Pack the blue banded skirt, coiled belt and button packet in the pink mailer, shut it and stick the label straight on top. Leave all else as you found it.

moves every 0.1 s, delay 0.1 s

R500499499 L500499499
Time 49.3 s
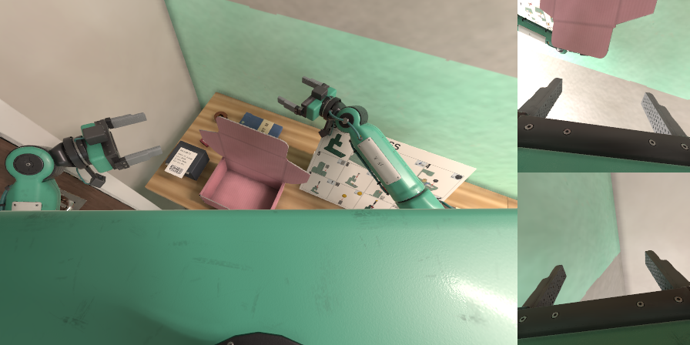C565 R527629388430516569430501429110e612635271 L436609328583522551447506585110e383634216

Re506495504
Re516486509
Re522480512
Re521479513
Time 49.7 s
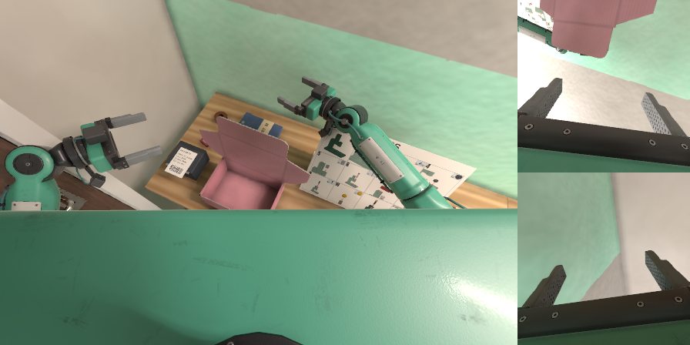C565 R526629388430516569430501429110e617631274 L436609328583522551447506585110e383634216

R502499498499500501490e518481511 L501499499501500500460
R502497498497499503500e514485508 L501500500504500501460
R503494497495498506500 L502500501507500502460
R504492496492498510500 L502500502510501503460
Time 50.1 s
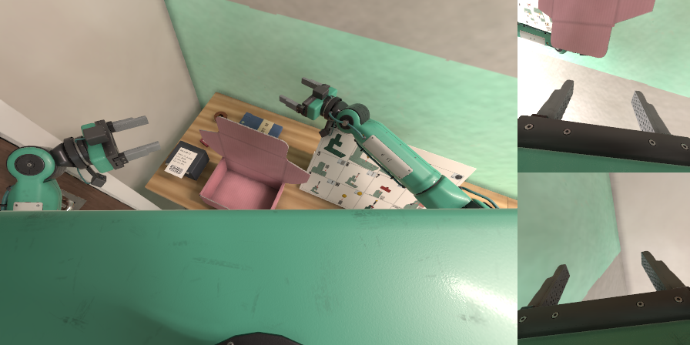C565 R528628387428515567431492428100e624624277 L436609329583520552447499585053e384635216

R505490496489498513500 L503501503513501504468
R506489496487497514500 L503502504515501504500
R505488496487496514500 L503502504516501504500
R505488496488497514500 L503501504516501505500
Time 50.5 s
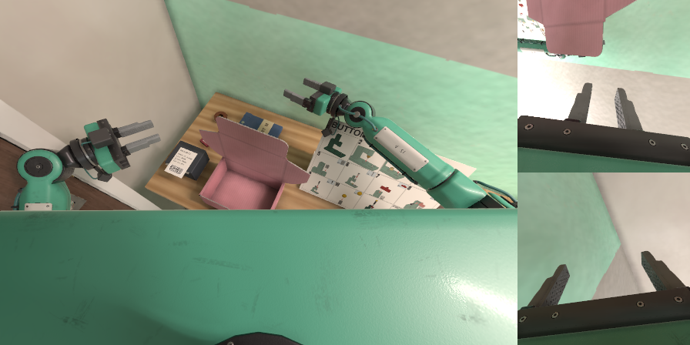C565 R529624386423512562437469429100e627620278 L437610331583514554449480584032e390639216

R503488496488497514500 L503501505516500506500
R503488497487498514500 L503502505516500506500
R502489498486498514500e499500501 L503502505515500506500
R501489499486499514500e499500502 L503502505515500506500
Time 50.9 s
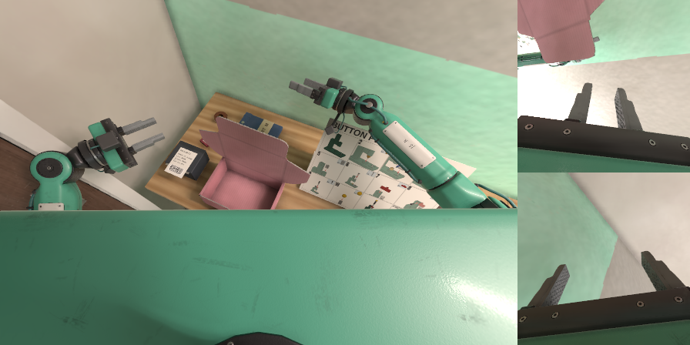C565 R531619386418507557451440437100e627621277 L439611334582508556453455576032e395642217

R499489500487499514500e498501502 L503502506515499507500
R497490499487499514500 L503503506515499507500
R497490500486499514500 L503503506515499508500
R496491501486500513500 L503503506515499508500
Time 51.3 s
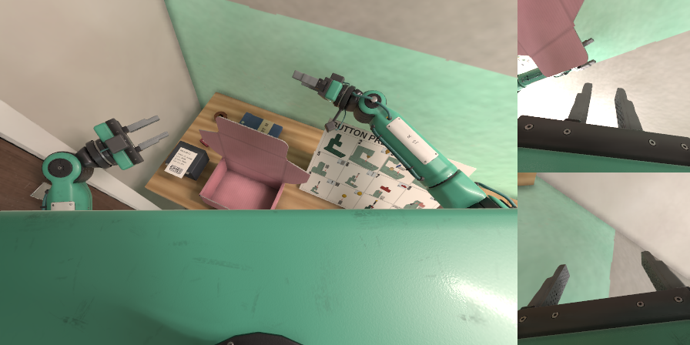C565 R530615386417501555466420451100e626621278 L440612337581504559458434563032e401645218

R495491501486500513500 L503503507514498509500
R493491501486500513500 L503503508514498509500
R493492502485501513500 L504503508514498509500
R493493503485501512500 L503503508513497510500
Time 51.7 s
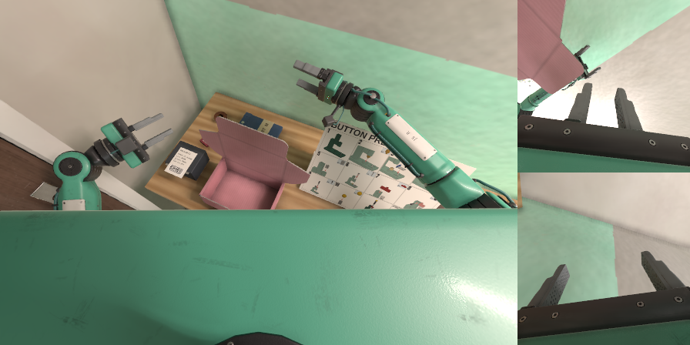C565 R527612387417498556480408467100e626620280 L442614340579503561465420548032e405647220

R492494503485501512500 L503504508512497510500
R491494504485502512500 L503504509512497511500
R490495504485502512500 L503504510512496511500
R489496504485502512500 L503504510512496511500e510504507
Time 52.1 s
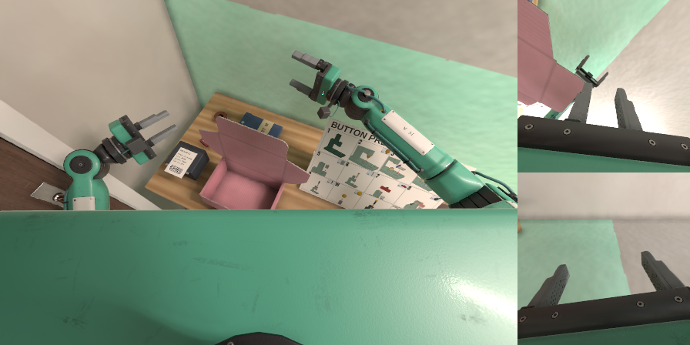C565 R524610389419496558497401489100e626618284 L443616344576504565477408531032e408648222

R489498504485502512500 L503505510511496512500e509504507
R489498505485502512500 L503505511510496513500
R489499505485503511500 L503505512510496513500
R488500505485503511500 L503505513509495513500
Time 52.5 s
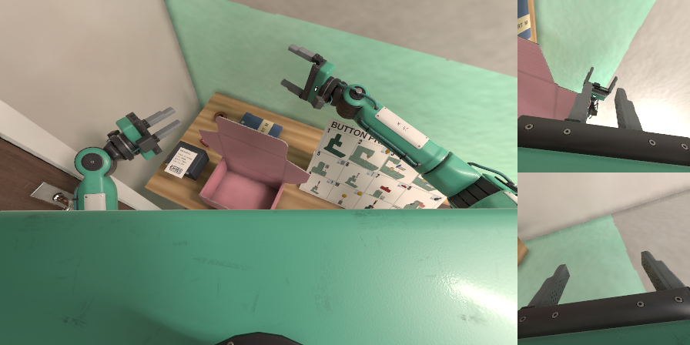C565 R519610391422496562515402512100e625615289 L444618350571507570494401515032e410649225

R488501505485503511500 L503505514508495514500
R487503506484503511500 L503505514507495514500
R488504506484504510500 L502506514506495515500
R488505506484504510500 L503507515505495515500
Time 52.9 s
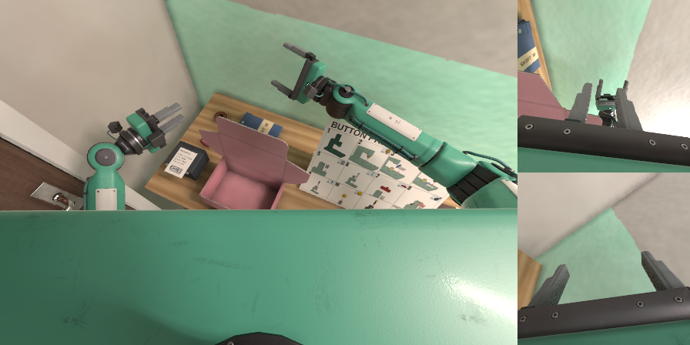C565 R513611395426499567533412535100e623611295 L446621357563514577517402504032e411650229

R488506506484504510500 L503507516504496516500
R488508506484504510500 L503507516503496516500
R487508505484505509500 L503507517501497516500
R488510505484505509500 L502507517500497516500
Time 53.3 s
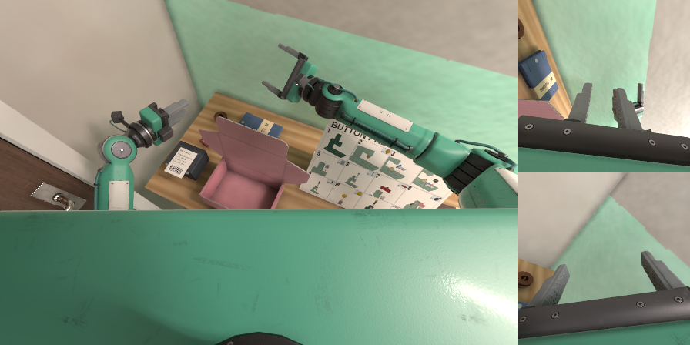C565 R508615398430505572548429551100e620608301 L447625364554525580540408502032e411650235

R488511505484505509500 L502507517499497517500
R489513505484506509500 L503508516498498517500e504500526
R490513505484507509500 L502507516497499516500e502499528
R490515504484507508500 L502507516496500516500e499497529
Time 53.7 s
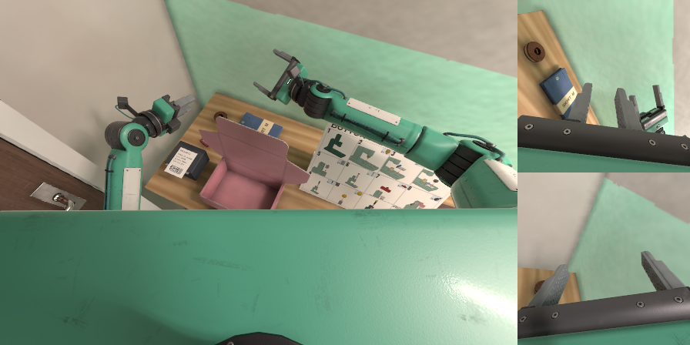C565 R504620400435512575560447560100e615608306 L448628371545538581558419506032e412650245

R491516504484507508500 L502507516495501516500
R491517504484507507500 L502507515495502516500
R493519504484508507500 L501507515494502515500
R493519503484508507500e487500509 L502506515493503515500
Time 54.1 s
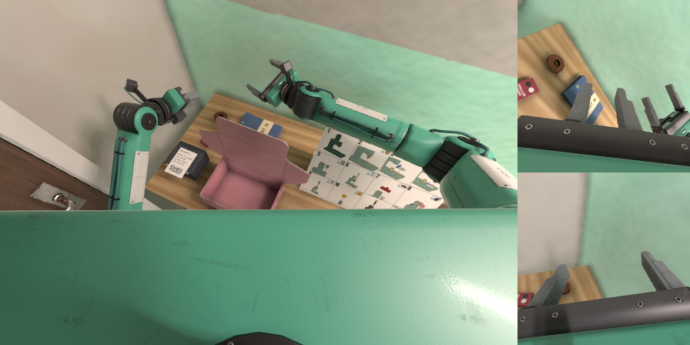C565 R500628402441523577571470563100e610609309 L449631378537554576575435510032e409648258

R494521502484509506500 L502506514493504515500
R495520502484509505500 L502506513493504514500
R496521501484510505500 L501506513492505514500
R498521501484511505500 L501505513491506513500
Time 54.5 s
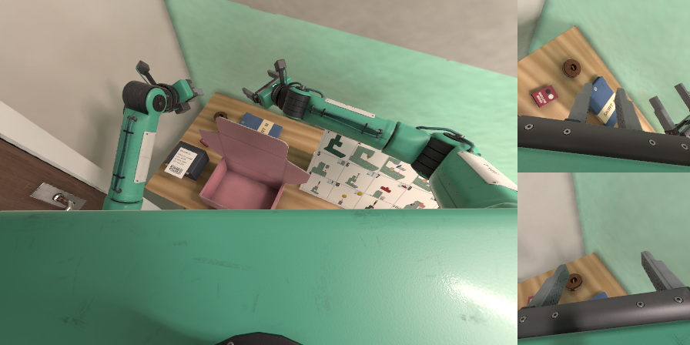C565 R498637403449537578581491558100e604610311 L450634384528569567588454511032e407643272

R499523500484511504500 L501505513491507513500
R499523499485511504500 L501505512491507513500
R500523499485511503500e484504505 L501504511492507512500
R500522498485512503500e484502506 L501504511491508511500
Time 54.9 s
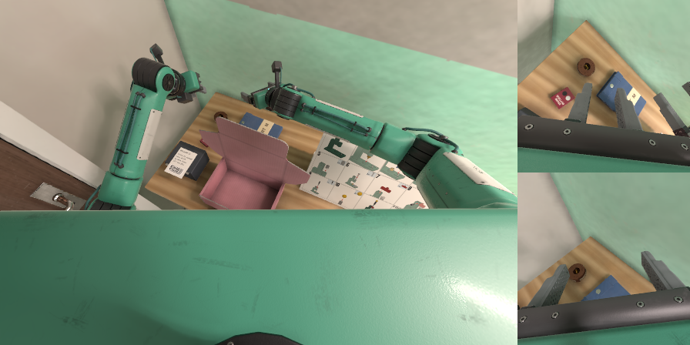C565 R497648404459552575590508544100e598612312 L450637390520581555596472506032e405636285

R502520499485513502500 L501504511491509511500
R502521498485513501500 L501503511491509511500
R503521497486513500500 L501503510490509510500
R503520496486513500500 L502503510490509509500
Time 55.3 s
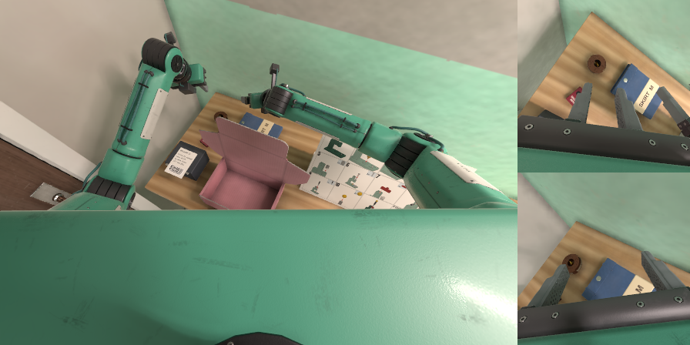C565 R498657403471567569596518523100e591614314 L450639395513590541599488496032e406628297

R503519496486514499500 L501503509491509509500
R503517497487514498500 L500502508492509508500
R503517496487514498500 L500501507492508506500
R503515496488515497500 L501501505494506505500
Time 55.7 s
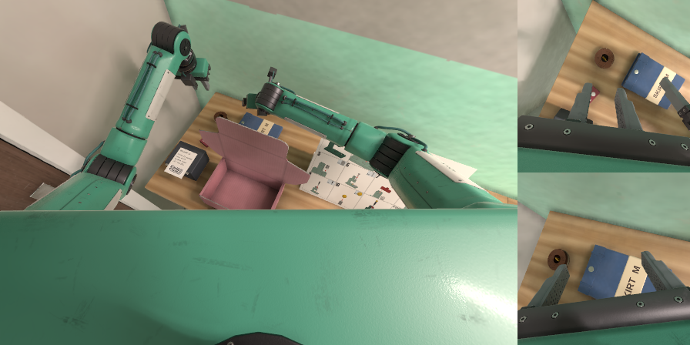C565 R499667402487582556598518496100e582616315 L450641399506596526598498483032e408621306

R503512496490513497500 L501501503497504504500
R501505497494507498500
L500498499500500500500
hold
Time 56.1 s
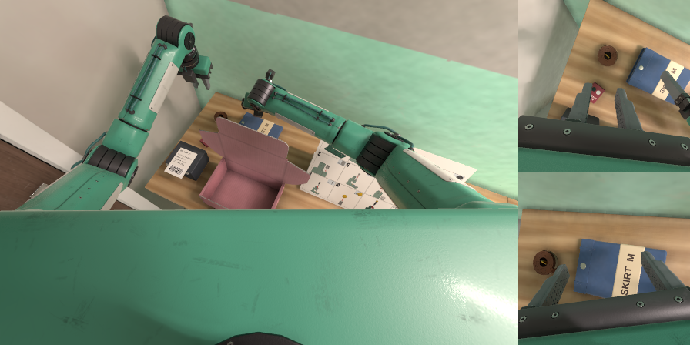C565 R500669401494586551598515486100e576616316 L450641400505597524598500480032e409619308

R501499499
hold
hold
R501499499 L501499498
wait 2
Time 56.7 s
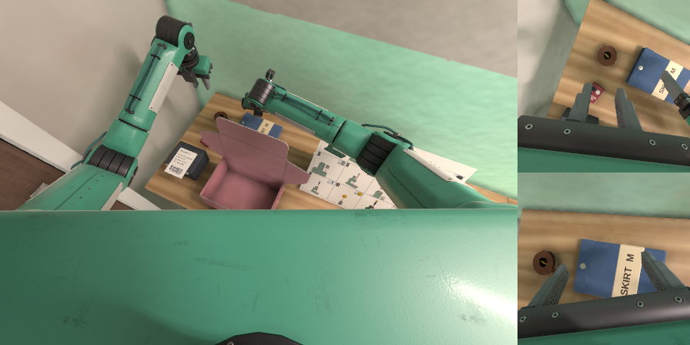C565 R500669401494586551598515486100e576616316 L450641400505597524598500481032e409619308

L501498499
hold
hold
R502503498496505499500
R502508496491511497500e480495507
